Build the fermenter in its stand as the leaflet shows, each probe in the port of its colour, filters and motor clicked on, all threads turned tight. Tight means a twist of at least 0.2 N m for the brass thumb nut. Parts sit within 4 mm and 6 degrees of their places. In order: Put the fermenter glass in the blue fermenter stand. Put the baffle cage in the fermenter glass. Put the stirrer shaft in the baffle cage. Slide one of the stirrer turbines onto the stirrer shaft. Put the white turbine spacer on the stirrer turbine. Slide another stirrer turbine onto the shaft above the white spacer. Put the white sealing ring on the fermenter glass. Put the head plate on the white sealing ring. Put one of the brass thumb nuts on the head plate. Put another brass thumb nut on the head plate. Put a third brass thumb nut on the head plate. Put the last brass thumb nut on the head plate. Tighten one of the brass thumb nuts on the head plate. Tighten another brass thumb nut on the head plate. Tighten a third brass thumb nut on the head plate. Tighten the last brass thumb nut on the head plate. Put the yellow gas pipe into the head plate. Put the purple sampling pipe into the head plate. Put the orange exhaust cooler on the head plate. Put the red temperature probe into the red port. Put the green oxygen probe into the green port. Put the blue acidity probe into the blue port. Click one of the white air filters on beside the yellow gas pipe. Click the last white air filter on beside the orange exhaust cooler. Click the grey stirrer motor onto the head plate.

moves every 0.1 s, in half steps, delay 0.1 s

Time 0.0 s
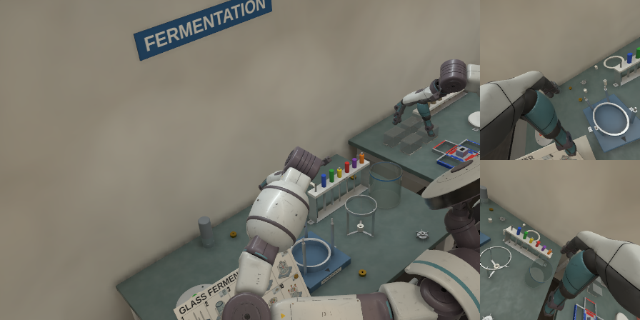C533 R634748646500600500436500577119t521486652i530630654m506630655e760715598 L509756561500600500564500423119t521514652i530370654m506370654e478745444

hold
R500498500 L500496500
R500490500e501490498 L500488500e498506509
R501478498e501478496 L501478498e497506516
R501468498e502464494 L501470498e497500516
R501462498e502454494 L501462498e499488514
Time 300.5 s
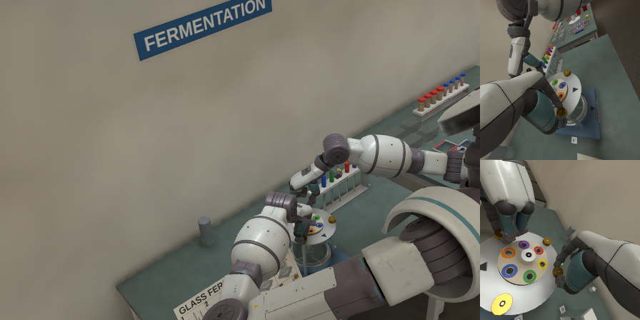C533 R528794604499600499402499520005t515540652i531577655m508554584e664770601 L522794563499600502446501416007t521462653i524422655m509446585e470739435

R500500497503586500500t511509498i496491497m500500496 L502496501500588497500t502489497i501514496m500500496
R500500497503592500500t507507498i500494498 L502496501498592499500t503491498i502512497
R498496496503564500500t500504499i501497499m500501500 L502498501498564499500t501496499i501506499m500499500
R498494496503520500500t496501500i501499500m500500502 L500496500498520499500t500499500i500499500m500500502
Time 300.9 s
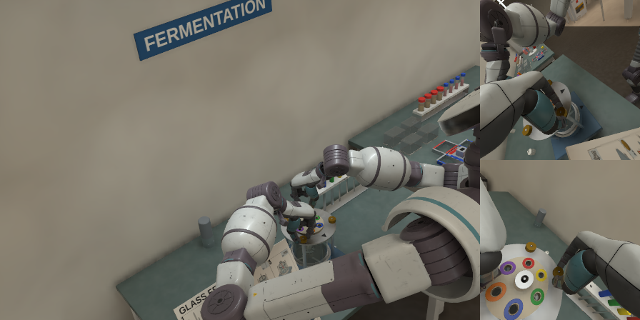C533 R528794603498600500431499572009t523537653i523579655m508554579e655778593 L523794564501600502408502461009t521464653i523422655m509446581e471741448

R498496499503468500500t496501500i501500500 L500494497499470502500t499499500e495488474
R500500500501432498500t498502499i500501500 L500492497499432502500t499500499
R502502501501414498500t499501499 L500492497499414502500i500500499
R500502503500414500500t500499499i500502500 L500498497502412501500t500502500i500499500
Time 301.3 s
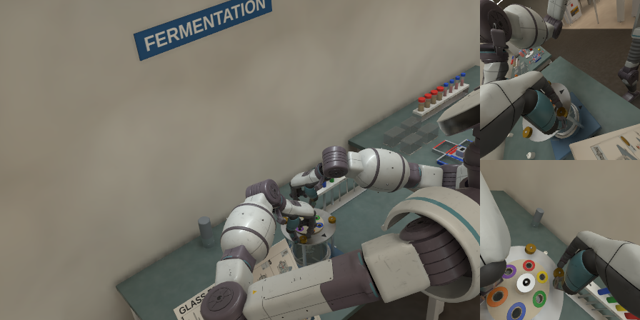C533 R527793603499600502415499552011t519536653i524580655m508554581e661773598 L523793563501600501421501439011t521464653i523419655m509446583e470739440

R499502502497416500500t500497500i500503500 L498502499503416500500t500503500i500498499e510524442
R498500503497418500500i500503500 L498502499503418500500t500502500
R499500502497420500500t500498500i499501500m500500503 L500502497503418500500t500501500m500500503
R499498502497418500500t501499500m500500506 L501496498503418502500i500499500m500500505
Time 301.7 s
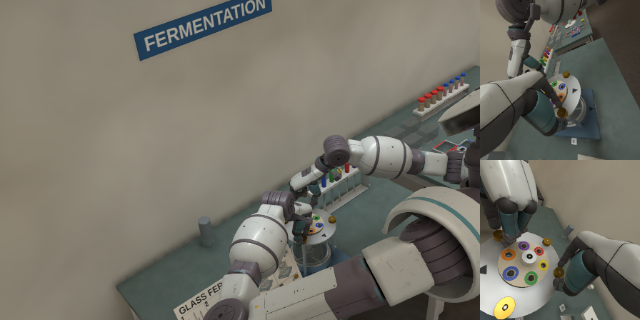C533 R527794603499600501400499496015t519533653i524584655m508554581e664765605 L522793563501600500467501405014t520466652i523417654m509446583e472743432

R500498503497414500500m500500507 L501500498503414502500m500500506
R499498502497410500500t502500501m500500506 L501502498503410502500t501501501m500500503
R497496500496404499500m500499504 L500504500503404502500m500500503
R496494502497406498500i500499500m500500504 L502506501503406502500t501500500m499499505
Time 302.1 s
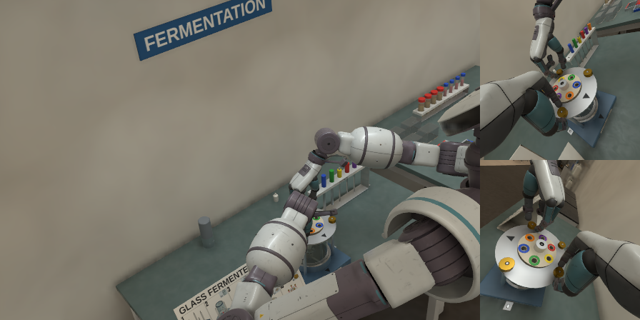C533 R528794603498600500420499440016t521533653i523583655m509554589e654759608 L523793562500600501527501404015t521467653i523417654m509446588e477754435

R496496502498444499500t500504500i500496500m500501503 L502504501502442504500t501495500i500503500
R498502499498492499500t500505500 L502502501500492503500t500495500
R502504497498546499500t501506499i501495499m500501500 L500500500498546503500i500503500
R504500498500582500500t502517495i503483495m500500497 L500498500499582502500t500499500i500499500
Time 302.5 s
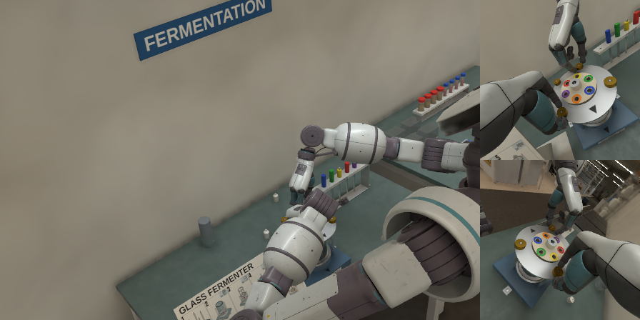C533 R527794603499600499439499421011t521536653i523581655m509554593e650758608 L523794563499600501552502415011t521464653i523419654m508445593e479758438

R503500500502594501500t503528490i504474490m500499496 L500496500500594500500t501489497i501510498m500500498e465426448
R501498498502590501500t505527490i504474490m500500496e563534483 L499498502501592498500t503474491i504524492m500501496
R501498498500586503500t506527490i505473490m500500496e540556465 L499498502501586496500t504464485i506536485
R502498497500582503500t507529490i505472490m500500496 L499498502501584496500t503467486i506533486m500500496
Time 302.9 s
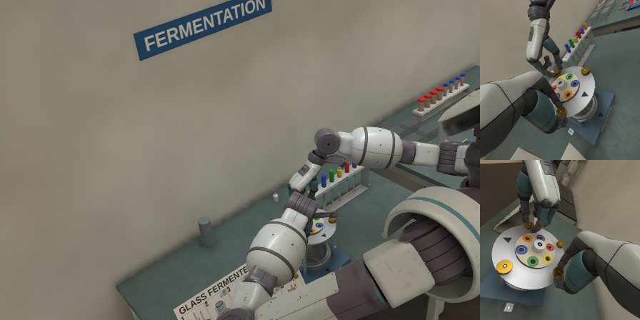C533 R527794604500600500404500472007t519539652i523578654m509554588e662765604 L523794563498600501491501400007t522461653i524421654m508446590e473745431

R501498496502580501500t507528490m500500496e511550463 L500496503501582496500t503468488i504532487m501500496
R501498496502580501500t507527491i503474491m500500496 L500496503500580497500t504470489i503531488m501500496
R501498496502580501500t507523492i503478492m500500496 L502498501500580497500t504472490i503528489m500500496
R499498494503584500500t506517495i502484495m500500496 L502498501498584499500t504478492i502522492m500500496
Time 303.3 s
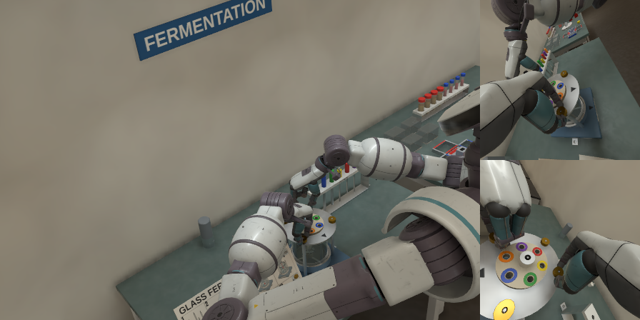C533 R528794604499600500404499528007t519539652i523578654m509554583e663774597 L522794563500600502439501421007t521461653i523421654m509446585e471740437

R498500496503590500500t506513497i502488497 L502498501498590499500t502482494i503518494m500500496
R498498496503580500500t503508498i501492498 L503496502498578499500t501489497i501511497m500500499
R498494496503540500500t500502500i500499500m500500502 L502496501498538499500t500498500i500502500m500500502
R498494496503490500500t499501500i500501500 L502496501497490500500t499500500i500499500
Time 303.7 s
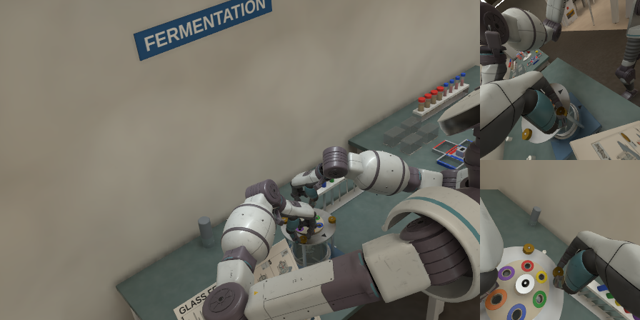C533 R528794603499600500433499575009t519537653i523579655m509554580e654781590 L523794564502600502406502465008t522462653i523421654m509446582e471742448

R498498499501444498500t500501500 L501494498499446502500
R500502500501420498500t501501499 L501492496499420502500t499500499i500500499
R500502503500414500500t501500499i500501500 L501494496500412500500i500499500
R500502503497416500500t500499499i499503500 L500498497503416500500t501501500i500498500
